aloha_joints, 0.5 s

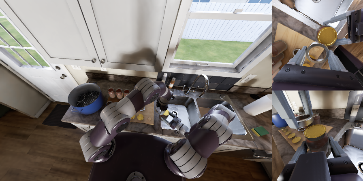R joints 46 74 22 104 -86 -76 -22, 382 -214 116, 69 68 -25, 71 -71 0, 75. L joints -45 48 14 79 -1 39 153, 398 -150 187, 1 1 -100, -95 -30 -1, 70. Torso joints 936. Base. Camera 18 5 895, 62 8 -78, 12 -99 0
[-0.789, 0.842, 0.239, 1.370, -0.016, 0.684, 2.675, 0.75, 0.808, 1.298, 0.391, 1.819, -1.498, -1.327, -0.379, 0.80, 0.936, 0.000, 0.000, 0.000]

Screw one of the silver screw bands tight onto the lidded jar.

[-0.817, 0.883, 0.219, 1.317, -0.012, 0.718, 2.700, 0.53, 0.813, 1.299, 0.391, 1.818, -1.505, -1.333, -0.379, 0.69, 0.936, 0.000, 0.000, 0.000]
